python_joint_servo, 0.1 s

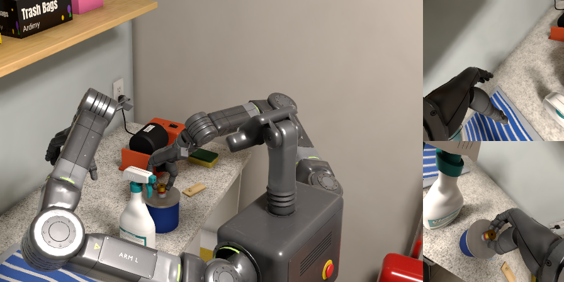R joints 116 38 -88 119 78 -76 61, 451 -56 1016, 0 0 -100, 91 40 0, 19, tips 14 29 124, 23 63 125, 6 63 125, -10 40 59, -22 40 53. L joints 131 44 -85 98 89 -94 54, 496 192 1170, 0 0 -100, -100 0 0, 96, tips 15 12 123, 21 -106 124, 4 -106 125, -13 -107 122, -28 -104 102. Torso joints 216. Base. Camera -387 833 1831, 53 -70 -48, -78 -62 5
right.servo_j([2.018, 0.661, -1.530, 2.074, 1.359, -1.319, 1.065])
right.gripper.move(0.019)
right.move_thumb(0.014, 0.029, 0.124)
right.move_index(0.023, 0.063, 0.125)
right.move_middle(0.006, 0.063, 0.125)
right.move_ring(-0.010, 0.040, 0.059)
right.move_little(-0.022, 0.040, 0.053)
left.servo_j([2.292, 0.773, -1.479, 1.714, 1.550, -1.638, 0.940])
left.gripper.move(0.096)
left.move_thumb(0.015, 0.012, 0.123)
left.move_index(0.021, -0.106, 0.124)
left.move_middle(0.004, -0.106, 0.125)
left.move_ring(-0.013, -0.107, 0.122)
left.move_little(-0.028, -0.104, 0.102)
torso.move(0.216)
base.move(0.000, 0.000, 0.000)

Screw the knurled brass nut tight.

right.servo_j([1.972, 0.701, -1.491, 2.037, 1.444, -1.226, 0.777])
right.gripper.move(0.021)
right.move_thumb(0.014, 0.028, 0.124)
right.move_index(0.023, 0.065, 0.125)
right.move_middle(0.006, 0.064, 0.125)
right.move_little(-0.021, 0.040, 0.054)
